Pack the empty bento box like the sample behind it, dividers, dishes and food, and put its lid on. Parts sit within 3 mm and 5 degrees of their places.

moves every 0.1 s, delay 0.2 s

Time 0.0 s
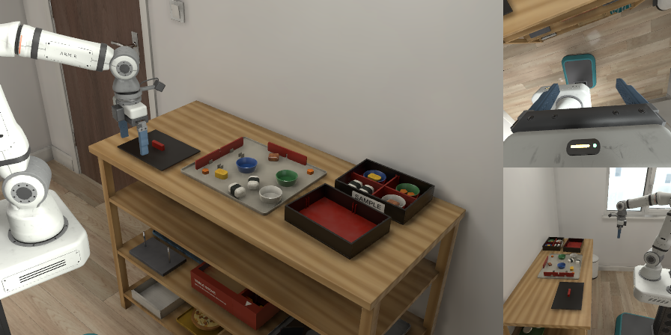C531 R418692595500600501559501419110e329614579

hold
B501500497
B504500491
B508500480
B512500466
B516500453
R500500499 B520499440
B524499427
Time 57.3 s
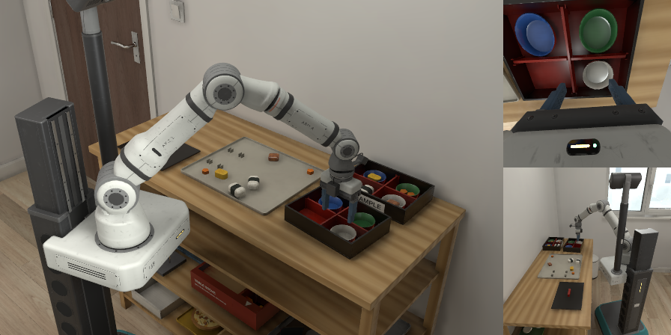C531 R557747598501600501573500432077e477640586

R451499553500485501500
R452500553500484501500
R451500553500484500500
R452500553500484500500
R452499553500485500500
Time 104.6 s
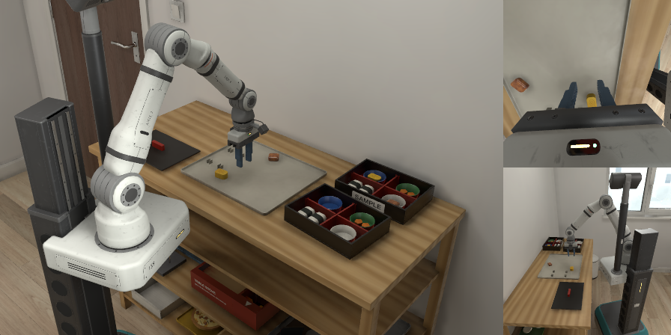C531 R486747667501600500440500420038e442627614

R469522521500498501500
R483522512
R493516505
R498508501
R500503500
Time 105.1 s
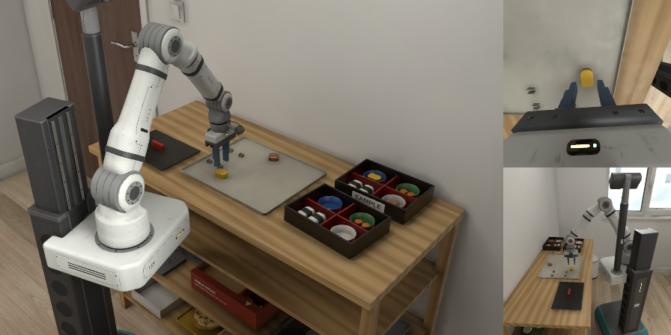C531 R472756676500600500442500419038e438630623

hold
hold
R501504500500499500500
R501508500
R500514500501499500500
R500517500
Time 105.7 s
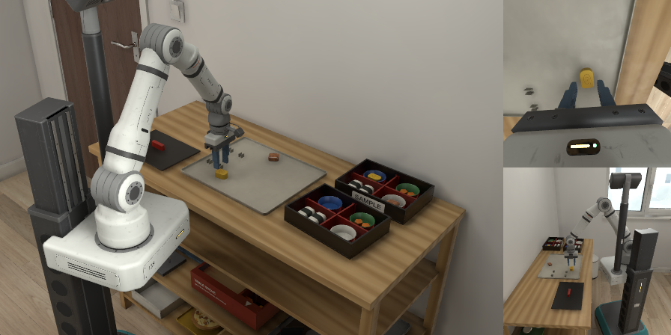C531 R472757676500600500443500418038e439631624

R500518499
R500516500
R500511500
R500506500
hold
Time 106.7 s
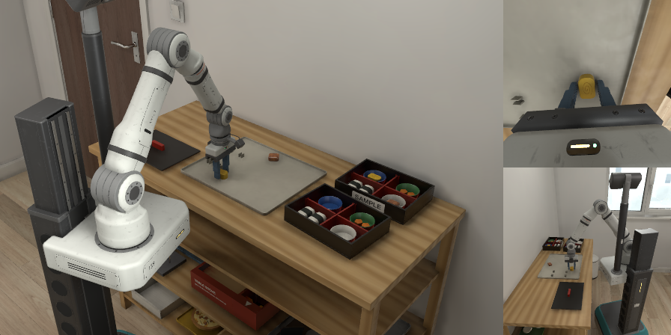C531 R472766676500600501443501418035e442635628

hold
hold
R500494500
R500487500
R500475500
R500466500
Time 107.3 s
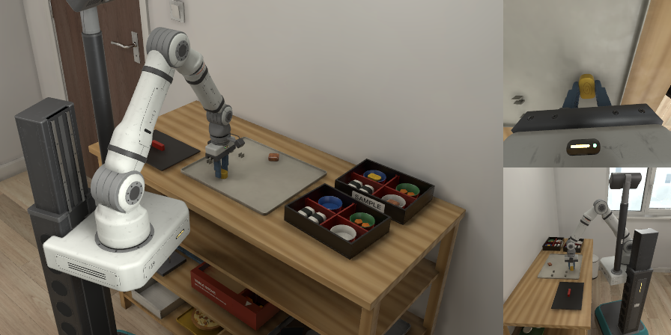C531 R472764676500600501443501418028e441634627

R502462499
R507464496
R521471488500501500500
R535479480499502500500
R548488473499503500500
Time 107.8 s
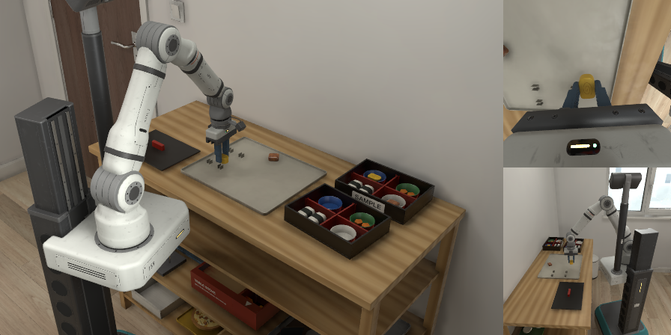C531 R475748675500600501443501418028e437627617

R556495470500503500500
R559499467500504500500
R561499466500504500500
R560500466499504500500
R560501466499504500500
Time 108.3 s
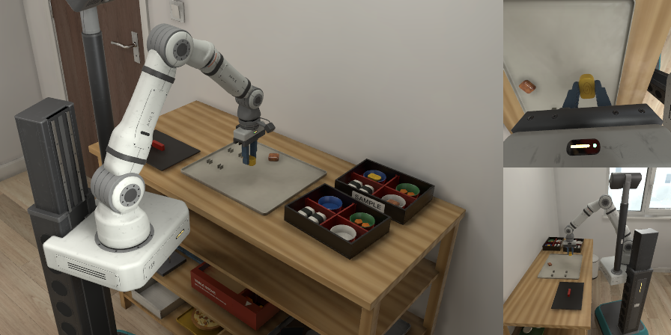C531 R502744660500600501438500422028e449628611

R560501466499505499500
R561500466500505499500
R560500466500504499500
R560500466500504500500
R558501467499504500500
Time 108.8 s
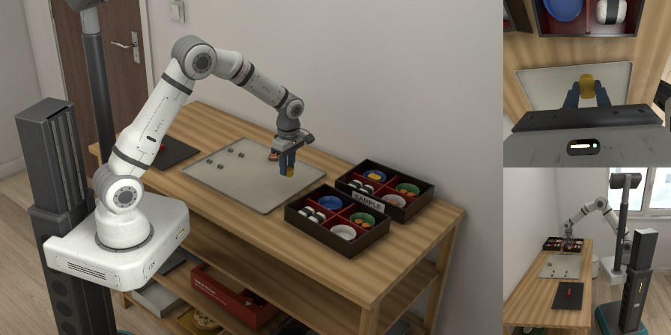C531 R532744643500600501432500426028e465635605

R556503469499505499500
R547507474500504499500
R537510480500503499500
R522512488
R511511494
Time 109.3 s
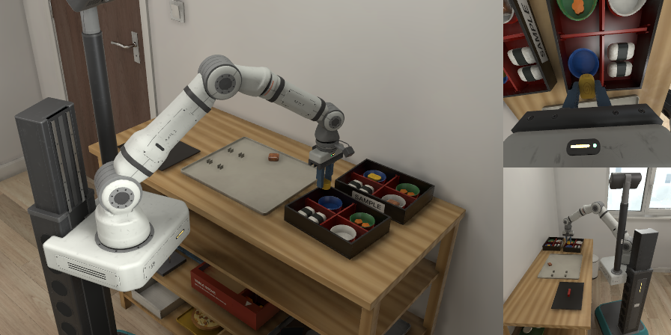C531 R558747628500600500427500431028e480647600

R503507498500501500500
hold
hold
hold
hold
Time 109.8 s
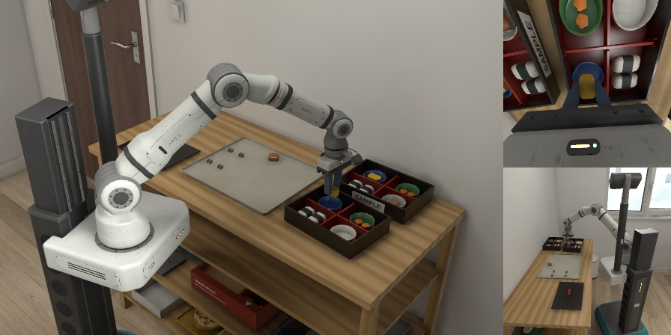C531 R561750627500600500426500432028e483650600

R499504500
R498508500500499500500
R498515500
R499520500
R499523500
R500521500
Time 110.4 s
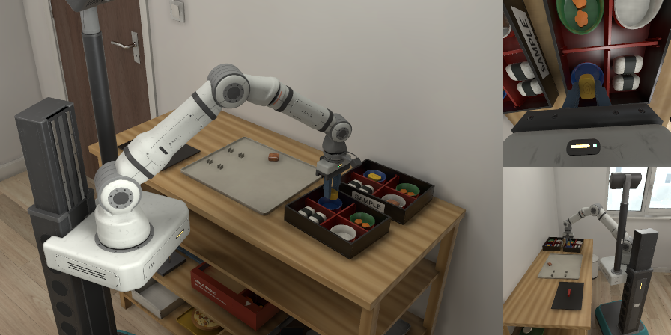C531 R560755627500600500427500432028e484652600

R500517500
R500514500
R500509500
R499505500
R499502500
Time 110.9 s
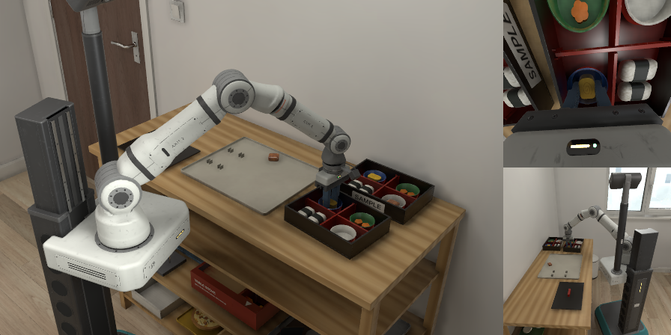C531 R560764627500600500427500432028e487655601

R500501500
hold
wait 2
R500500500500500500506
hold
hold
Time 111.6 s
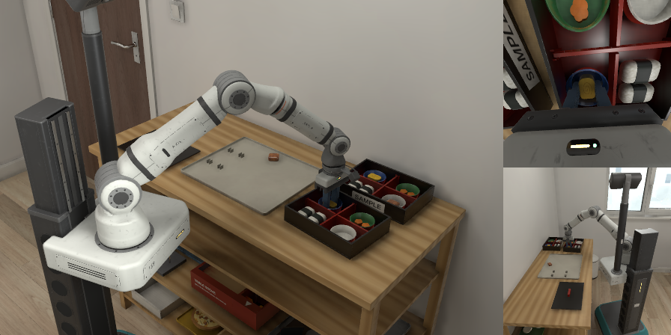C531 R560764627500600500427500432028e487656601

hold
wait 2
R500494500
R500487500
R500476500
R499468501
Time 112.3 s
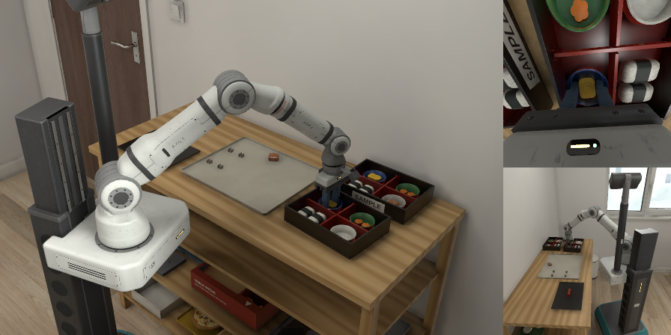C531 R560762627500600500427500432034e486655601

R496466507500499500500
R491471515500497500506
R484480530500494500500
R477486544500491500500
R471493555500488500500
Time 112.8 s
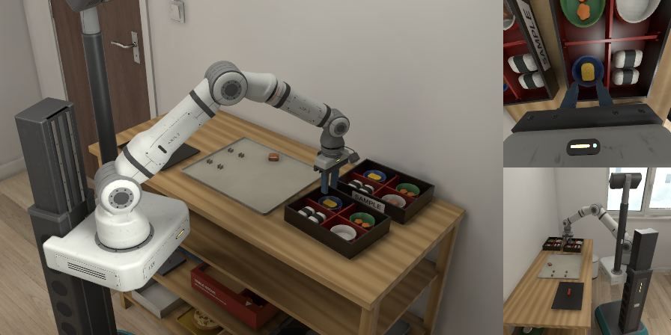C531 R557748633500600500430500429035e480648602

R468497559500485500500
R467500560500484500500
R467500561500484500500
R467500561500484500500
R467500561500484500500
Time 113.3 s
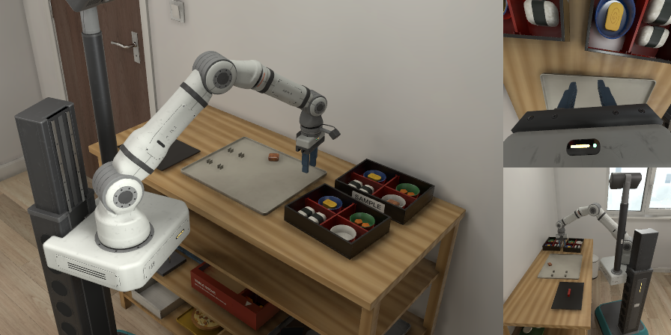C531 R542746661500600500449500414040e472647616

R468500560500484500500
R467501560500484501500
R468503559501484501500
R470508556501484500500
R476515545500486500500
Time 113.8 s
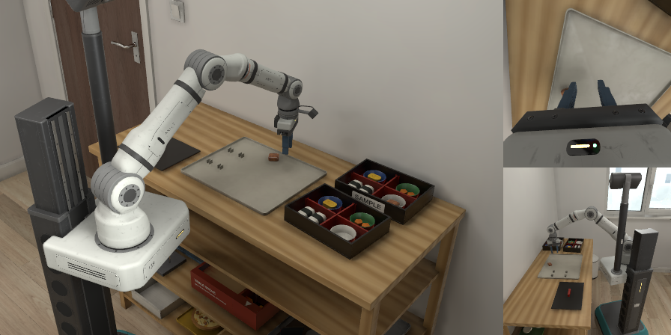C531 R525747692500600500475500403040e466652632

R482521532500488500500
R491520517500492500500
R496515507501495500500
R499508502
R500503500
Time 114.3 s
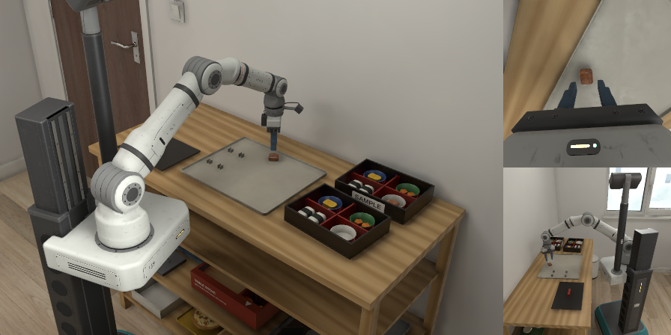C531 R518755706500600500493500400040e464660641

hold
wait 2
R500504500
R500509499
R500516499
R500519500
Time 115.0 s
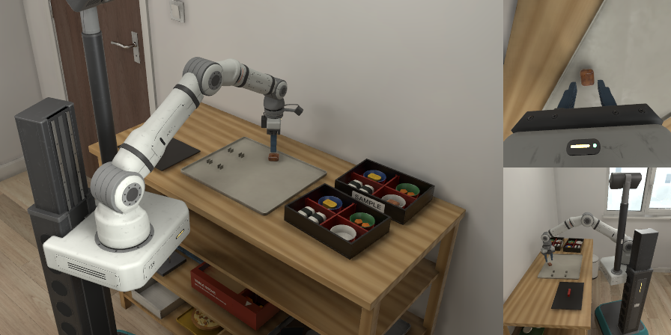C531 R518757706500600500494500400040e464661641

R499519500
R500516500
R500511500
R500506500
R500502500
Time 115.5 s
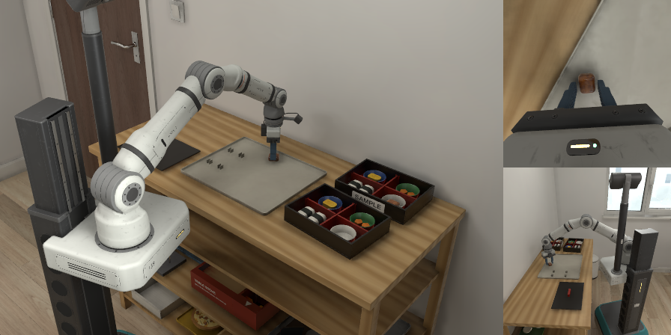C531 R517765706500600500494500400040e465665643

hold
R500500500500500500488
hold
hold
hold
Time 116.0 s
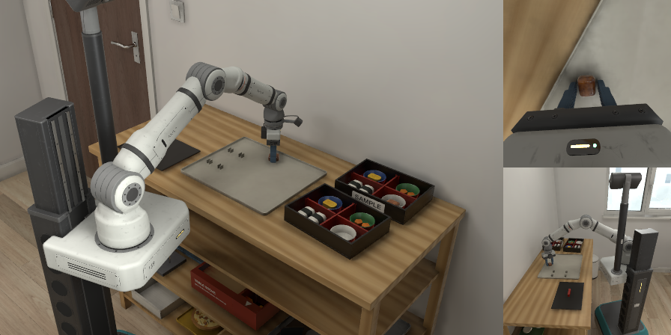C531 R517767706500600500494500400038e465665643

hold
hold
R500494500
R500487500
R500474500
R500466499
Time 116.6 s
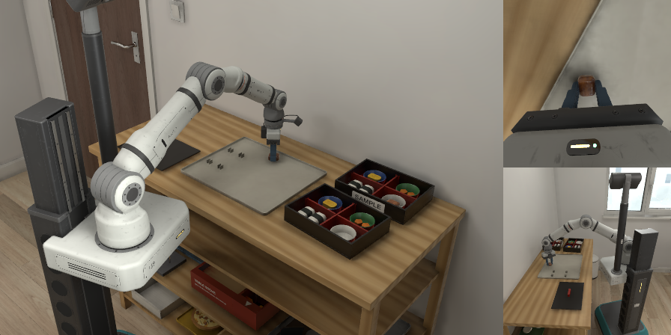C531 R518764706500600500494500400030e465664643

R501463498
R503467493500498500500
R507474483500494500500
R511480472500490500500
R516487460500485501500
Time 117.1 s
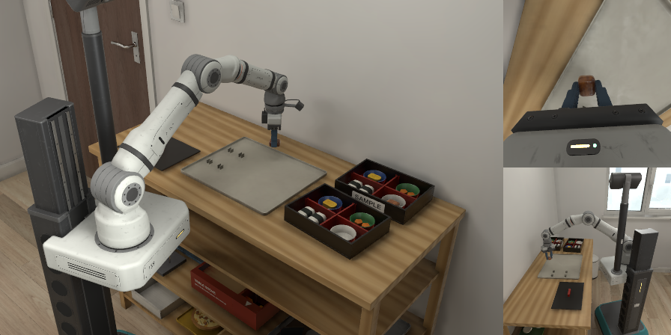C531 R519749703500600500497500400030e463656638

R520493453500481501500
R522497448499476500500
R522498447499471500500
R521499446500468500500
R522500446500467500500
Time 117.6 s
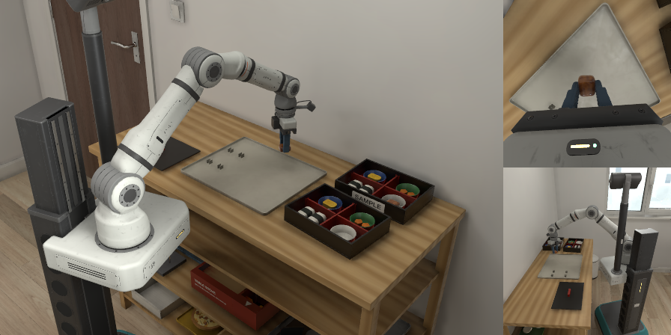C531 R528745680500600500533500406030e466647625

R522500446499466500500
R521499447499466500500
R521500447499466500500
R522499447500466500500
R522500447499466500500
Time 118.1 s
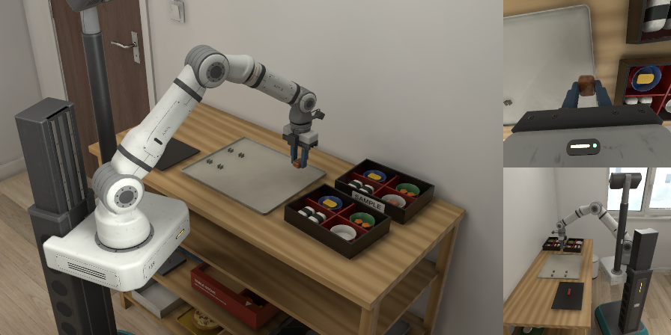C531 R539745653500600500579500439030e470642611

R522500447499466500500
R521500446499466500500
R521499446500466500500
R521499447500466500500
R522500447500466500500
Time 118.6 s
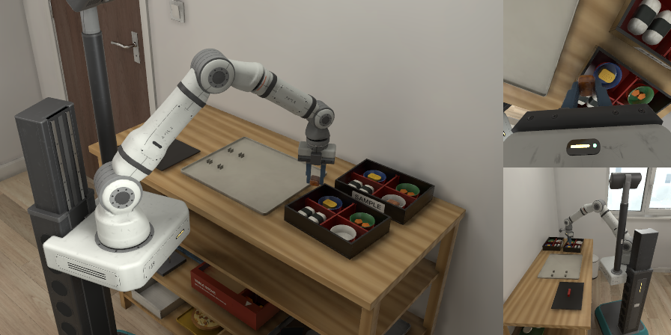C531 R550745626500600500600500494030e474641599

R522501447499466500500
R521501447499467500500
R520502451499470500500
R517504455500473500500
R514508464500478500500
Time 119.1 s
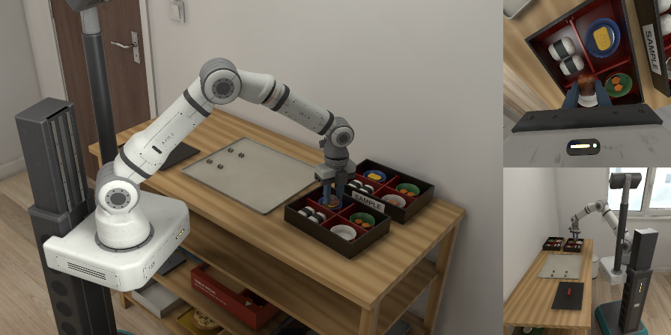C531 R560745600500600500588500548030e480643587

R511510473500483500500
R507510485499489500500
R503509493499493500500
R500505499
hold
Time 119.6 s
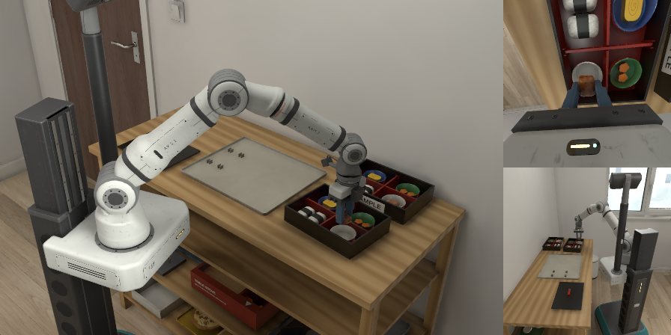C531 R565750588500600500571500570030e485647581

hold
hold
R501504499500500499500
R501508499499499498500
R501515499
R501519500
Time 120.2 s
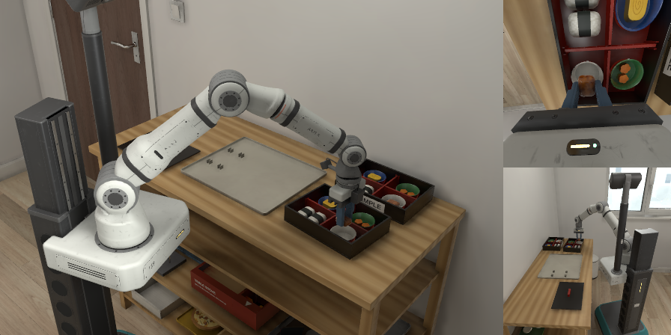C531 R565752588501600499571500571030e485648581

R501522500
R500521500
R499518500
R500514500
R500509500
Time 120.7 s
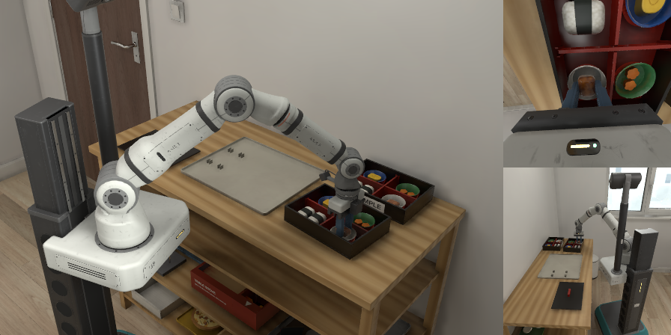C531 R566762588501600499570500571030e488652582

R500505500
R500502500
hold
hold
R499500500500500500505
hold
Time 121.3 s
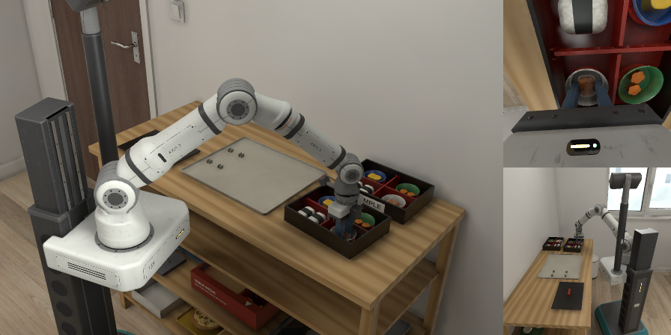C531 R566765588502600499570500571030e489653582

hold
R500500500
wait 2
R500494500
R500487500
R500475500
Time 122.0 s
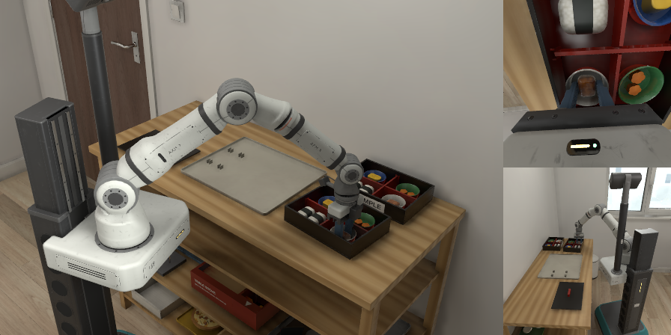C531 R566765588502600499570500571035e489653582

R499467501
R494465505
R486470512500500500493
R473479524
R462486534
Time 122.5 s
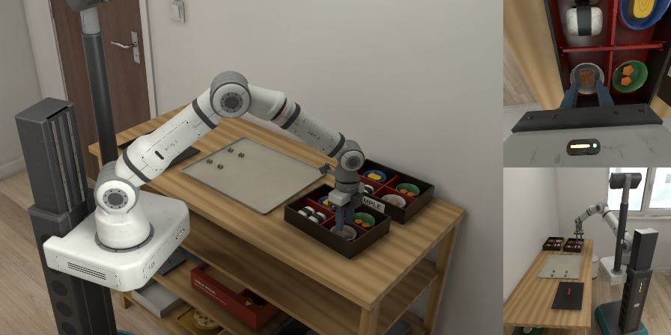C531 R564751589502600499570500571035e483645582

R452493542
R448497545
R447499546500499500500
R447499547
R447500547
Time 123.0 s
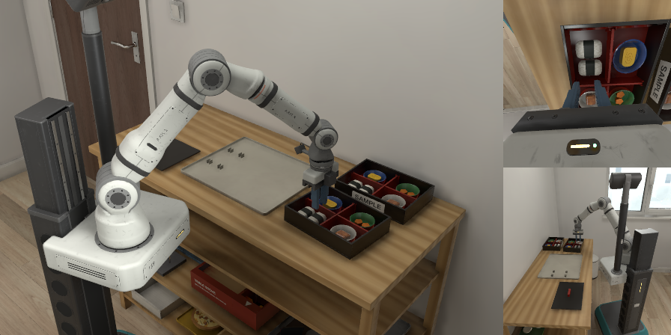C531 R543746608502600498570500571028e468633591

R447500547501500501500
R447500546
R447500546501499501500
R446500547
R447499547
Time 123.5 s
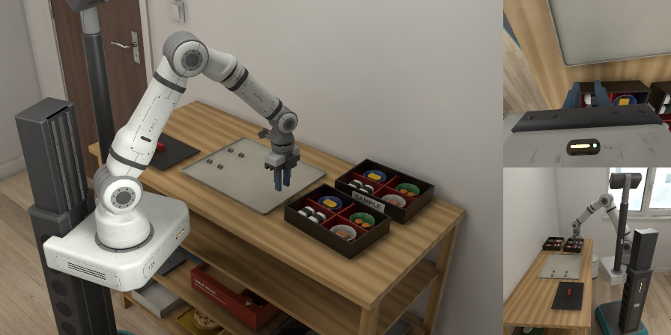C531 R516747631502600499570500572028e453626600

R447500547
R447500547
R447500547
R446500547501499501500
R446500547
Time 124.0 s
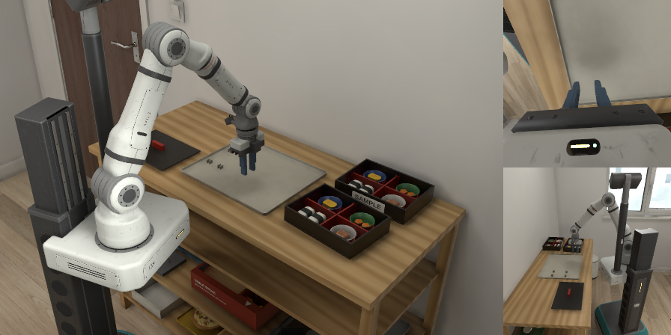C531 R490747654502600499569500572028e441624609

R447500548
R447500548
R447500547
R447500547501499501500
R447500548
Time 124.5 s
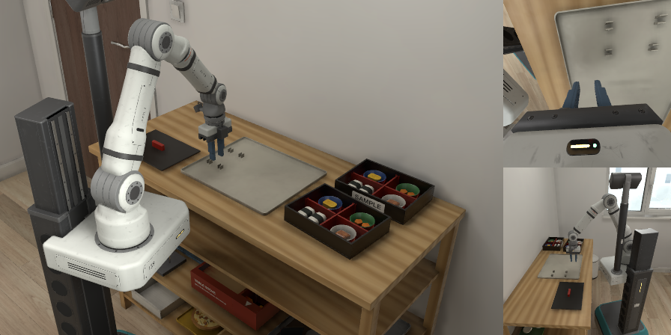C531 R463747677501600499568500573028e430625619

R447500548
R446500548
R446500548
R447501547
R448503546
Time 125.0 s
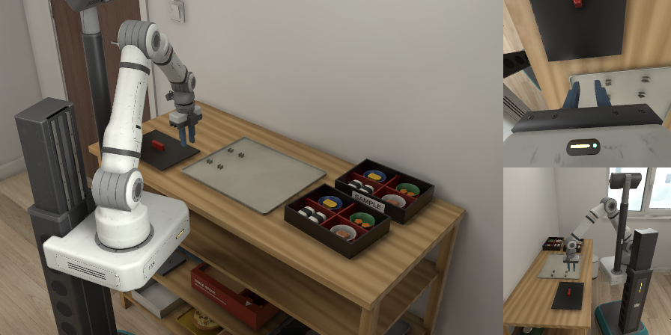C531 R436746701501600499568500574028e420631632

R451507544501499501500
R460515536
R471521526
R484521514
R494516506
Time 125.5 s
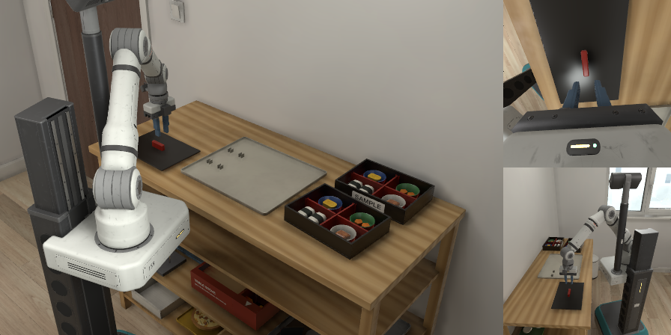C531 R413750721500600500567500574028e410642646

R499509501
hold
hold
hold
R501502499
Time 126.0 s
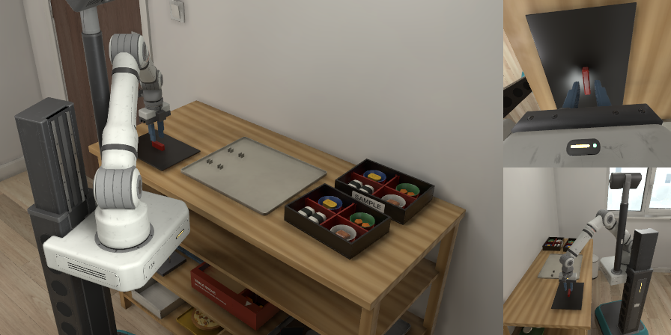C531 R410756724500600500567500574028e410645648

R501506498
R501512498
R500516498
R500516499
R500514499
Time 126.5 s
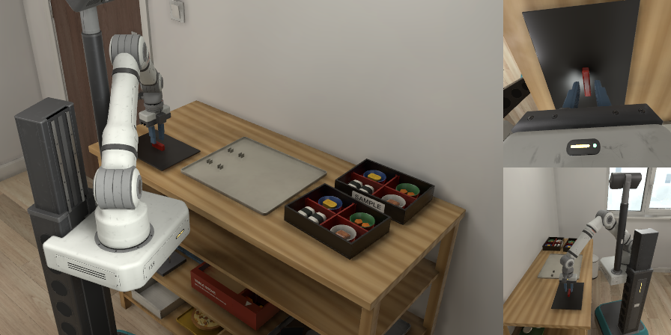C531 R410760723500600500567500574028e410646650

R500509500
R500505500
hold
hold
R500500500500500500482
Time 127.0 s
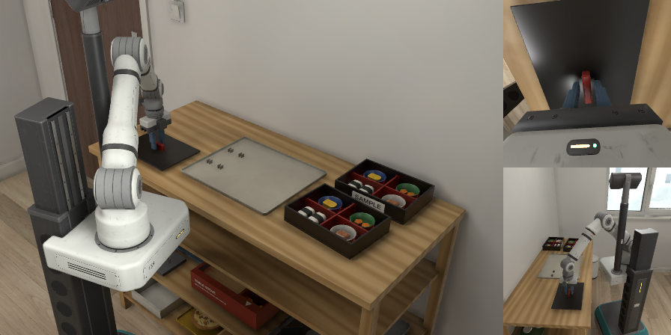C531 R410764723500600500567500574028e410648651

hold
hold
hold
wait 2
R501494499500500500496
R501487499500500500505
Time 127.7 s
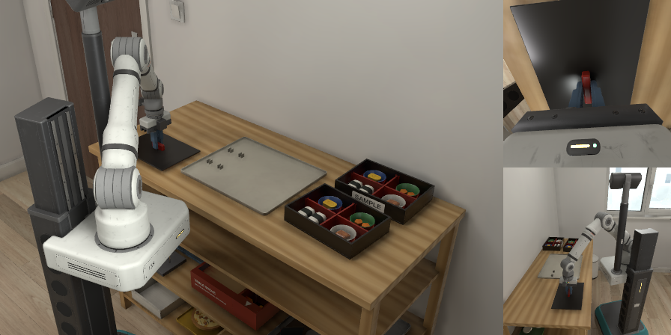C531 R410765723500600500567500574014e410648651

R500473500
R500462500
R502457499
R507461495
R519469486
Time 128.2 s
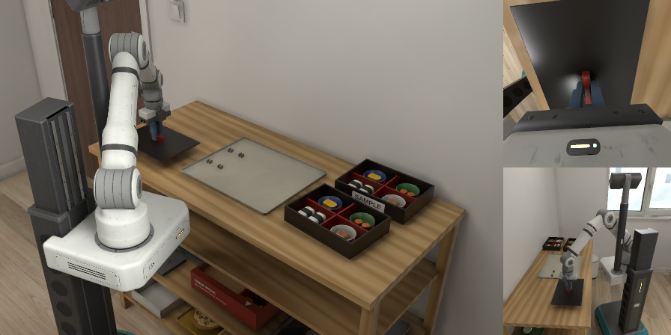C531 R410751723500600500567500574014e410642646

R533478476
R546486466
R553493460500501500500
R556497457
R557499457499501500500
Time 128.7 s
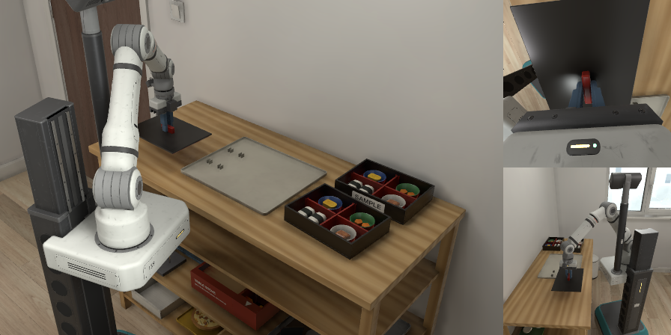C531 R427742710500600501567500574014e417632634

R557499457499501500500
R557499457
R557499457500501500500
R558499457
R558499457499502499500
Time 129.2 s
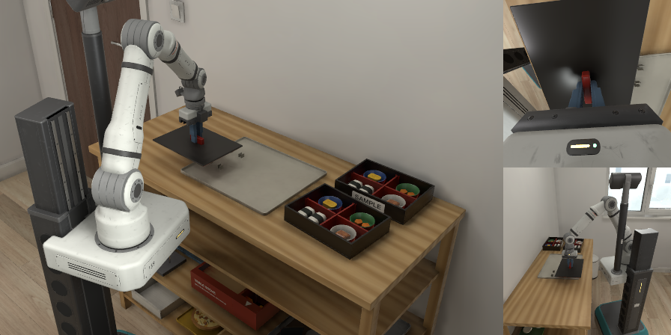C531 R456741689499600500568500573014e428626621

R557499457
R557499457
R558500457500501500500
R558500457
R558500457500502500500
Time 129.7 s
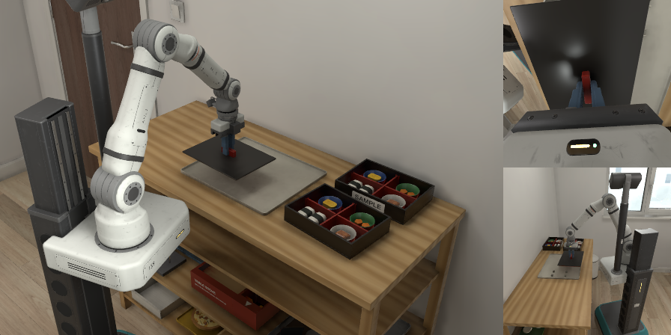C531 R484741667499600500570500572014e439625612

R557499457
R558499457
R558499458499501499500
R558500457
R558500457500501499500
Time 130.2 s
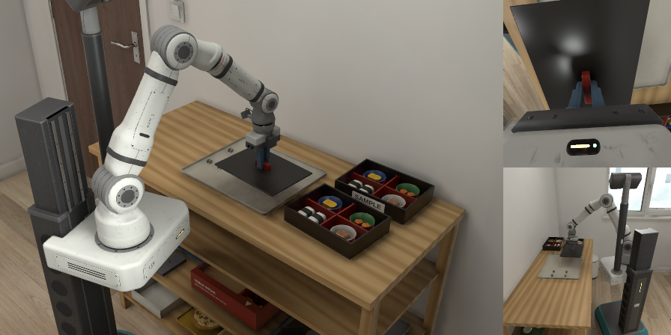C531 R512741645499600500571500570014e452627604

R558500457500501499500
R558500458
R558500458499502500500
R557501458
R554502459
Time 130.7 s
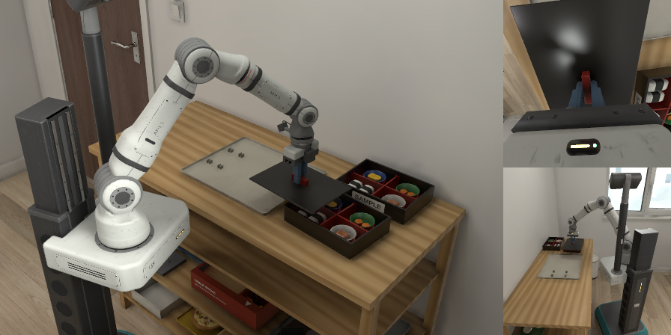C531 R541742624500600500572500569014e468635597

R546506465
R536509473
R523512484500501499500
R512511492
R504506498
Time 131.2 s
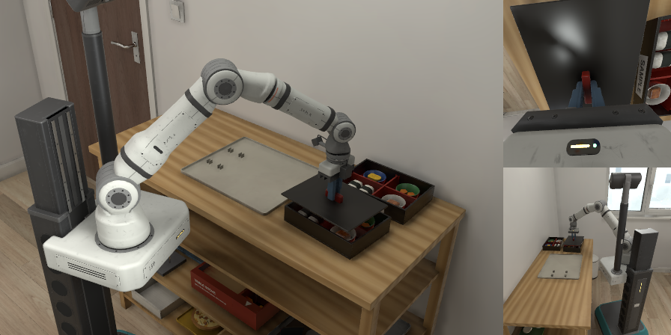C531 R562745608499600500573500568014e481645591

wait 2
R499499500
hold
R499500500500499500500
R499501499
R499504499
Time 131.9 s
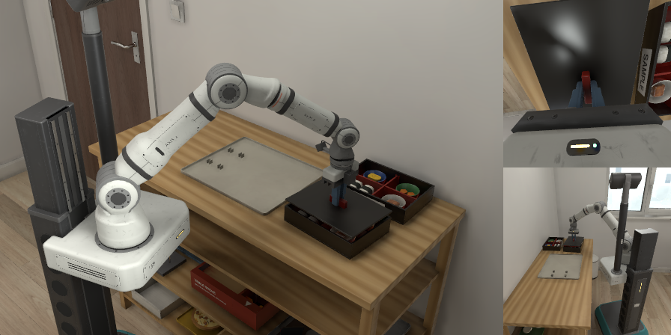C531 R563747608500600500573500568014e482647590

R499506499
R500507500
R500507500
R499506500500499500500
R499504500
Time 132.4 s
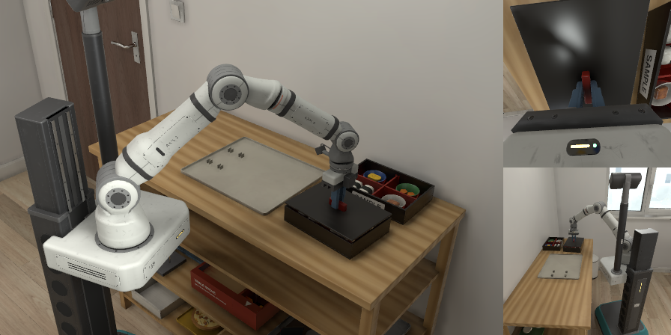C531 R563751607500600500573500568014e483648590

R499502500
hold
R500500500500500500500
hold
hold
R500501500500500500516
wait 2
